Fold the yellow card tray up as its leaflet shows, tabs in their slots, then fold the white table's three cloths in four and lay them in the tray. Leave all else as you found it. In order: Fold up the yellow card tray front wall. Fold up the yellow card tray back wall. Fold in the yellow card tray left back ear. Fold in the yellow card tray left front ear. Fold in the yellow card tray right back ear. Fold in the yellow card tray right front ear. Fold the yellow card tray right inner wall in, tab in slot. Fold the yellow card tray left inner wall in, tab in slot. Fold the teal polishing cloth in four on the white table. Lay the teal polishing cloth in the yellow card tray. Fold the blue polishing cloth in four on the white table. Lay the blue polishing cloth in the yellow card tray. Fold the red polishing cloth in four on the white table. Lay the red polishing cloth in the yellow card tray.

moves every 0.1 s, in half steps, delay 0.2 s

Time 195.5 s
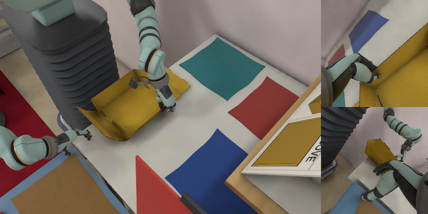C555 R431692345513598514570481569066t512500605i518578606m503578605e355615347 L501688378483597517425476562000t512465604i518457605m502455605e482640460

L496500507492500491500
L494500508490500490500
L493500510490500490500
L493500510489500489500
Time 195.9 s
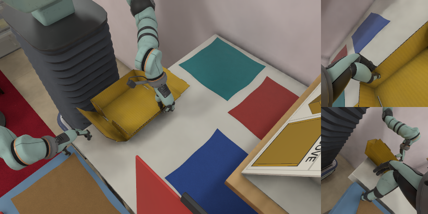C555 R431691345513598514570481569066t512500605i518578606m503578605e355615347 L501688379488599512424483563000t512465604i518456605m502455605e482642463

L493500510486500486500
L493500510485500484500
L493500510486500486500t506466477i497526483m502514492
L494500508487500487500
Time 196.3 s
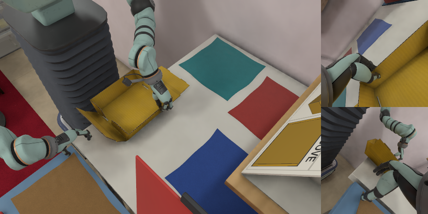C555 R431692345513598514570481569066t512500605i518578606m503578605e355615347 L500688380497600503423496564000t512464604i518456605m502454605e481646469

L496502507490500487500e504506518
L496502507490500487500
L496500507490500490500
L496500507493500493500
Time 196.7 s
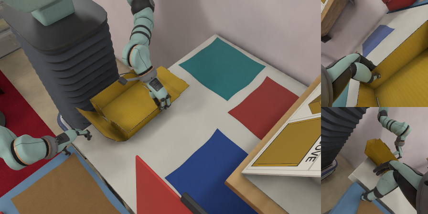C555 R431691345513598514570481569066t512500605i518578606m503578605e355615347 L499688380508599493423510563000t512464603i518456605m504454605e481649474

L499502504497500497500
hold
hold
R509496494 L499502504499500499500
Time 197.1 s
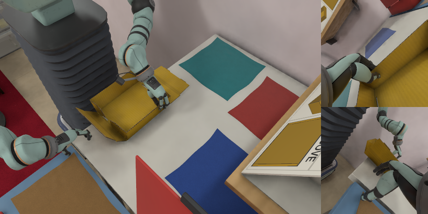C555 R431691345513598514570481569066t512500605i518578606m503578605e355615347 L498687381513598488424518563000t512464603i518456605m504454605e481650476

R519496488500502500500
R528496495501502499500t501506500i500497500m500498500 L499504504497500497500
R532494505503500497500t500501500i500499500 L497504506497500497500t506467478i497527483
R532492510504500496500t500507500i500496500m500497500 L497506506497500497500
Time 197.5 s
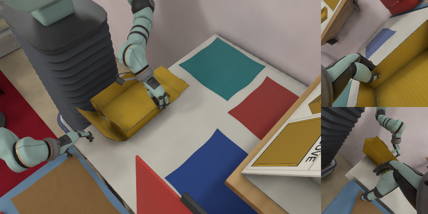C555 R434691343513598515570480569066t512500605i518578606m503578605e358615347 L498687381514598487424519562000t512464603i518456605m504454605e481650476

R531490512504500493500t501514500i500490500m500494500 L499506504497500497500
R531490512504500493500t500502500i500499500m500499500
R530488513506500494500t500497500i500501500m500499500
R525488517507500493500t500493500m500501500
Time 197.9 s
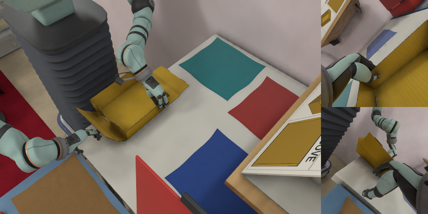C555 R441690345517597518569475568049t513510605i518571606m503574605e363617348 L498688381516597485425522562000t512464603i518456605m504454605e481651477

R521486522506500492500t500497500m500499500
R519486523504500493500
R519484523506502494500t500501500i500498500m500498500
R519482523507500493500t500503500
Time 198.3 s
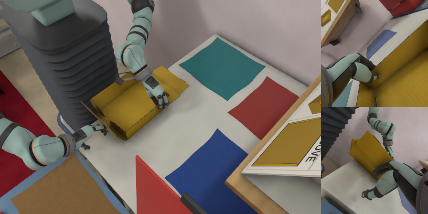C555 R447688349522595523567468567056t513505605i518574606m503574605e366619348 L498688381516597485425522562000t512464603i518456605m504454605e481651477

R518480521507500493500t501515499i500490500m500495499
R518480519506500494500t502528495i499482498m500491498
R518478519506500494500t502532492i499478496m500488498 Lt507467479m501515491
R515476519507500493500t499491500i500505500m500503501
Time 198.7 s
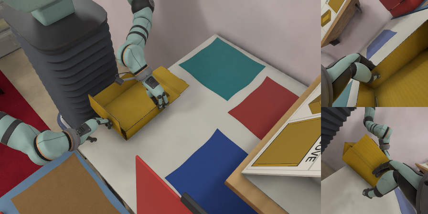C555 R451684353526593527566462565042t513513605i518568606m503568605e366620349 L498688381516597485425522562000t512464603i518456605m504454605e481651477

R513478516507500493500t498483503i501509501m500504502
R513478516506500492500t498480503i501512501m500509502
R514478517506500492500t500494501i500502500m500503501
R513484516506500494500t500498500i500501500m500503501
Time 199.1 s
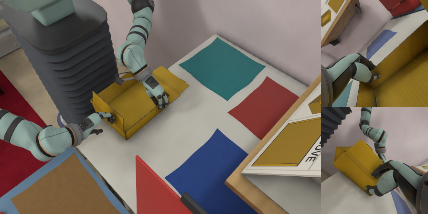C555 R454680357531590532564456563035t513517604i518564605m503565605e366621349 L498688381516597485425522562000t512464603i518456605m502454605e481651477

R514488514506500494500t500501500i500499500m500500501
R514494517506500494500
R513498516
R508500511501500499500i500500501m500502500
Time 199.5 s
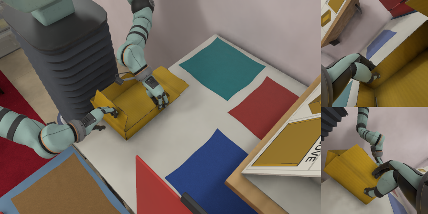C555 R457677360536586536562450560039t513513604i518565605m503565606e367622350 L498688381516597485425522562000t512464603i518456605m502454605e481651477

Ri500501501
hold
hold
R504502504500500500500i500503500
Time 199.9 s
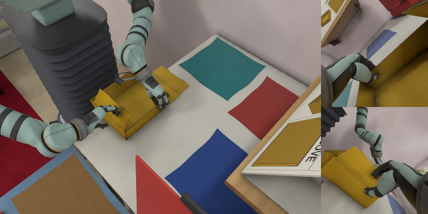C555 R458677361537585537561448560037t513514604i518562605m503565605e367623350 L498688381516597485425522562000t512464603i518456605m502454605e481651478

R507504507i500504500
R507506510501500499500
R507506510i500502500m500501500
R507508510t500501500m500500501
